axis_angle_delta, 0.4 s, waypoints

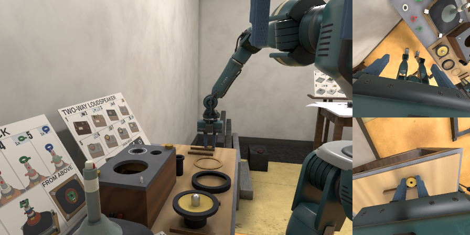R 81 -624 23, 1 1 -100, -79 61 0, 25. L 401 114 444, 0 0 -100, 0 -100 0, 110. Base. Camera 630 328 417, -36 -90 -23, -93 38 -1

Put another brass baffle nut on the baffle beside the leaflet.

right position: 1.2 0.5 2.2; rotation: 0.02 -0.05 1.00 3.4; gripper: 0.0
base: 0.0 0.0 0.0
